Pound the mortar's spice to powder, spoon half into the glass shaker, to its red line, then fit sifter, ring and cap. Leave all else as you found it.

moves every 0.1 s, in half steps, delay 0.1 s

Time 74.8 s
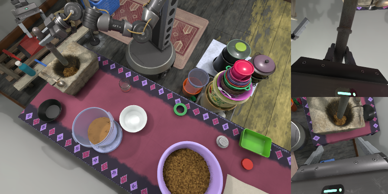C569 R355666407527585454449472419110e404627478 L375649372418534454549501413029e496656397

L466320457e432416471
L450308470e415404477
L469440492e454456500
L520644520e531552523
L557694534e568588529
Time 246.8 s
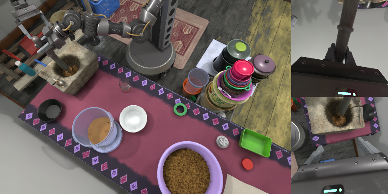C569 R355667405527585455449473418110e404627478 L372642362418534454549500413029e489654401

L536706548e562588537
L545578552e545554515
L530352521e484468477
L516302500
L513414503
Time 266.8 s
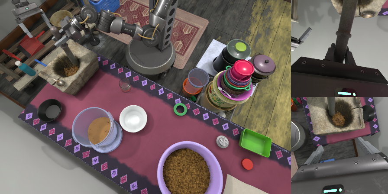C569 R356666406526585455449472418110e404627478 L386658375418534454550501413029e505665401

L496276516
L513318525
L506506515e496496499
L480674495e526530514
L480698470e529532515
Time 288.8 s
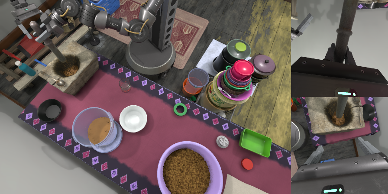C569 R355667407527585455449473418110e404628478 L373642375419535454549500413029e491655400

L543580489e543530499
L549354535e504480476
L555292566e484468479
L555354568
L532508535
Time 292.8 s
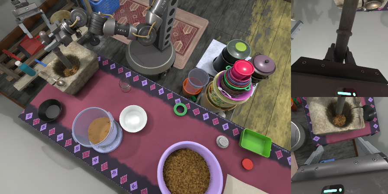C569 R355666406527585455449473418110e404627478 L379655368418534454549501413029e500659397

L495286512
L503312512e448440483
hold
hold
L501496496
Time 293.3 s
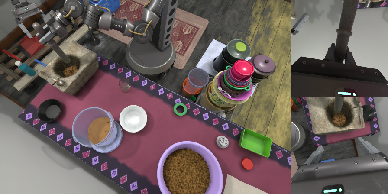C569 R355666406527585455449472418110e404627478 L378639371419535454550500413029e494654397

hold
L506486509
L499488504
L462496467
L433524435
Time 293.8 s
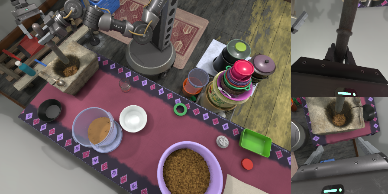C569 R355666406527585455449473418110e404627478 L377639370418535454549500413029e494654397

L468630467
L531708529
L556572547e546554510
L536342519e489468474
L513286494
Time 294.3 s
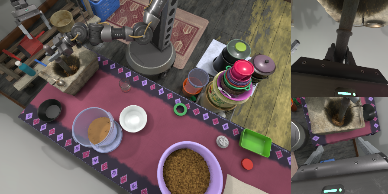C569 R355667405527585455449473418110e404627478 L374666367419536454549500413029e497661401

L508410500
L514624515
L521718523
L495582535
L450346536e414430504
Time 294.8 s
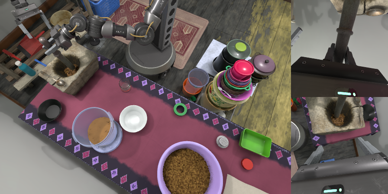C569 R355667406527585455449473418110e404627478 L377663368419535454549500413029e499661400

L425294543e386400499
L440404539
L502608514
L560702478
L568576469e558540486
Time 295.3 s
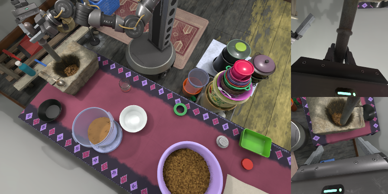C569 R354667407527585455449473418110e404627478 L365647376418533454549501413029e486652402

L533352483e487458468
L497288505e450430474
L498402509
L515616500
L536720488
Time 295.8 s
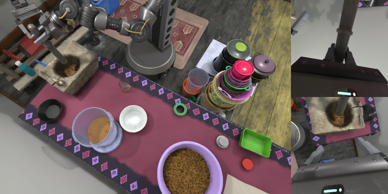C569 R355666406527585455449473418110e404627478 L372640371419535454549500413029e490652399

L535586522
L512346569e462466496
L494292601
L494404585
L503610512
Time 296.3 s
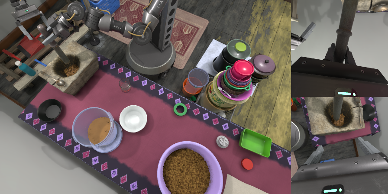C569 R355667405527585455449473418110e404627478 L376642379418535454550500413029e492656400

L512700437e555546504
L516590429e528512488
L500356471e465452476
L491278513e440434483
L499396521
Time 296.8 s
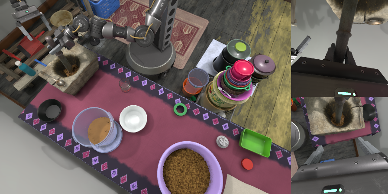C569 R355668403527586456449474418110e404627478 L375655372419536454549500413029e496658399

L505610497
L515720465
L536624474
L549408512e517492477
L559288548e492468469
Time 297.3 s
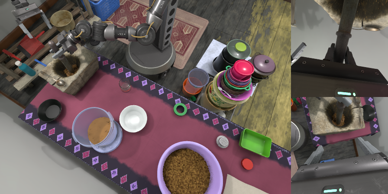C569 R355667405527585455449473418110e404627478 L377669371419535454550500413029e500662401

L564330555
L552454540
L503606497
L455706456
L452608459
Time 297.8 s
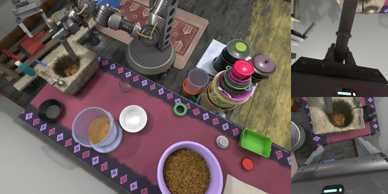C569 R356666406526585455449472418110e404627478 L388647379418534454549501413029e504661397

L475374492e443452488
L498268517e434432478
L513348524
L503552510
L476702486
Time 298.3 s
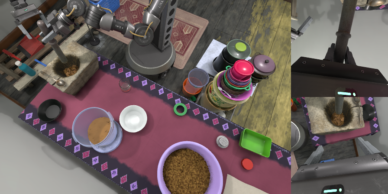C569 R355667406527585455449473418110e404628478 L380640375419536454550500413029e496655396

L490680463
L531474461e519492476
L568288467e505454449
L584308475
L568444484
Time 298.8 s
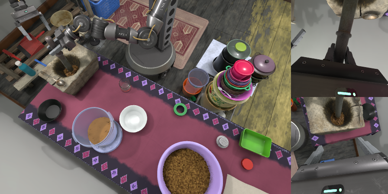C569 R353668404527585455449474418110e404627478 L382650367419535454549501413029e502658394

L507602504
L449698518
L440634524
L471414522
L507280517e440438477
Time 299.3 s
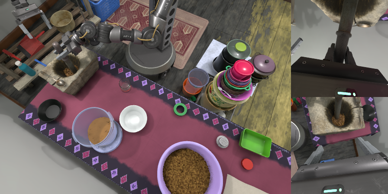C569 R355667405527585455449473418110e404627478 L382668368418534454549501413029e506663398

L524320519
L512518522
L478700518
L468678490
L482462447
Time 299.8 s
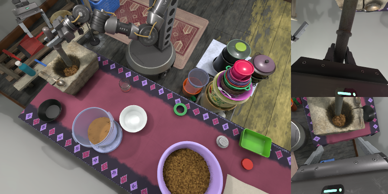C569 R356665406526585455449472418110e404627478 L381654372418534454549501413029e501659396

L501294419e452414451
L515324426e461422457
L516510475
L502682539
L497658567
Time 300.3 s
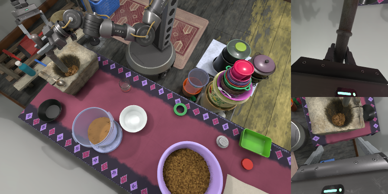C569 R355666406527585455449473418110e404628478 L379643357418534454549500413029e498651391

L501454549
L509288512e456440475
L520324505e464446474
L519514518
L504698532
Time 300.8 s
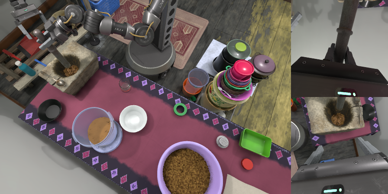C569 R354667405527585455449473418110e404627478 L379640365419535454550500413029e496653394

L496676532
L493454520
L494296510e440434479
L503316512
hold
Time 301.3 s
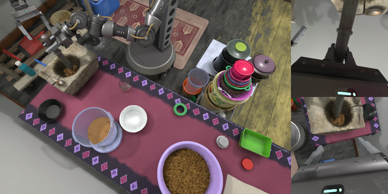C569 R354668405527585455449473418110e404627478 L377646369418534454549501413029e497656396

L505488503
hold
L502494499
L497488503
L455490479
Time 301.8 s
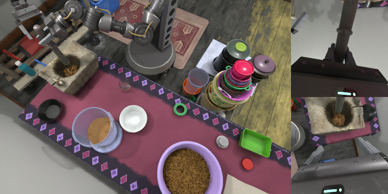C569 R355667405527585455449473418110e404627478 L378641369419535454549500413029e495654395

L417518454
L456630475
L528712519
L563576533e553554504
L540340512e492464471
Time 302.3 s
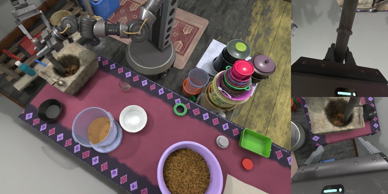C569 R354667406527585455449473418110e404627478 L369663366419536454549500413029e493656400

L514290496
L505414503
L514624513
L526720518
L503584534e504526522
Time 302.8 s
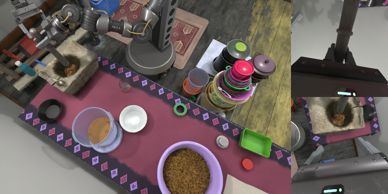C569 R355667406527585455449473418110e404627478 L374647367418534454549501413029e494654396

L459344548e420436503
L433292559
L446406554
L502610514
L554702469
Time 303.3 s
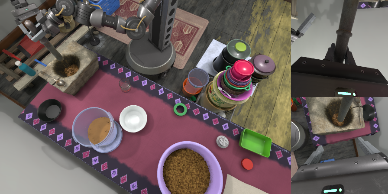C569 R355666406527585455449473418110e404627478 L366642377419535454549500413029e486650401

L563576458e555534481
L526346481e485454467
L495282503
L497402511
L516616498
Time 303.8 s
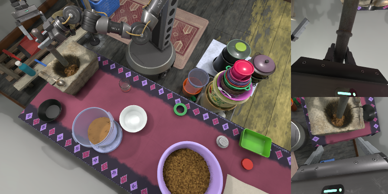C569 R355667405527585455449473418110e404627478 L373642370418535454549500413029e491651397

L534718481
L540598510e539540508
L523356562e477472490
L511288596
L510376591
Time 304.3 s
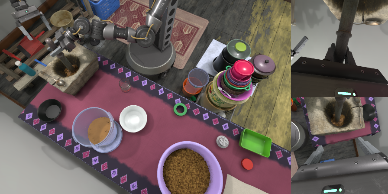C569 R355667404527585456449473418110e404627478 L377657373419536454550500413029e498658398

L505572526
L500706444e546542508
L502616423e529514492
L498402463e473462483
L488268509e441434481
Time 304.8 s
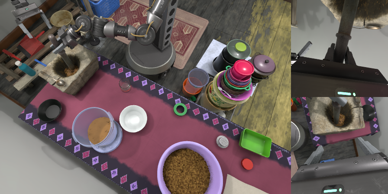C569 R355667405527585455449473418110e404627478 L378669374420536453550498413030e500661399

L500358525
L506572507
L507714471
L528654466
L548456493e527498476
